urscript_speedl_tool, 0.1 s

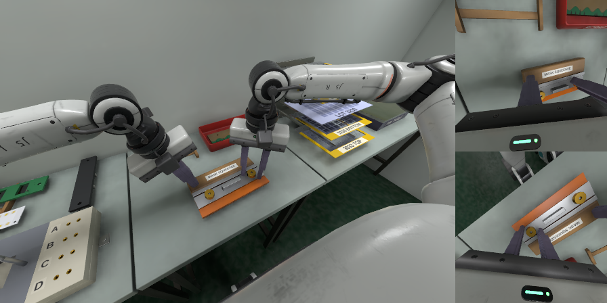R 72 358 285, 0 100 0, -97 0 26, 36. L -98 358 252, 27 95 16, 82 -31 48, 0. Base. Camera 403, 0 69 72, 100 0 0

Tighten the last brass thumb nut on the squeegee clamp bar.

speedl(in_tool([0.000, 0.000, 0.000, 0.00, 0.00, 0.00]), a=5) # right
rq_move(163) # right
speedl(in_tool([0.000, -0.010, 0.027, 0.00, 0.00, 0.00]), a=5) # left
rq_move(255) # left
set_base([0.000, 0.000, 0.00])
